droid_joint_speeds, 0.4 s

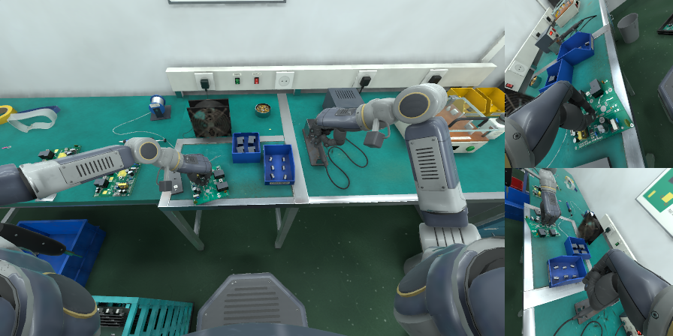R joints 58 53 -51 105 74 -89 -22, 474 -204 193, 9 11 -99, 64 76 14, 0, tips 21 44 80, 17 46 124, 6 43 74, -10 40 66, -22 39 60. L joints 53 83 -113 92 109 -36 -45, 464 148 24, 1 0 -100, -35 94 0, 0, tips 15 -39 124, 18 -49 125, 6 -44 68, -10 -41 60, -21 -41 54. Torso joints 504. Base. Head -2 54. Camera 101 -4 605, 58 -2 -81, -4 -100 0

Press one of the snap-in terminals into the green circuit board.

[0.00, 0.00, 0.00, 0.00, 0.00, 0.00, 0.00, 1.00, 0.000, 0.000, 0.000, 0.000, 0.000, 0.000, 0.000, 0.000, 0.000, 0.000, 0.000, 0.000, 0.000, 0.000, 0.000, 0.00, 0.04, 0.00, 0.02, 0.03, 0.01, 0.01, 1.00, 0.000, -0.003, 0.000, 0.000, 0.000, 0.000, 0.000, 0.000, -0.007, 0.000, 0.000, -0.003, -0.001, -0.002, -0.004, 0.000, 0.000, 0.000, 0.000, 0.00, 0.00]
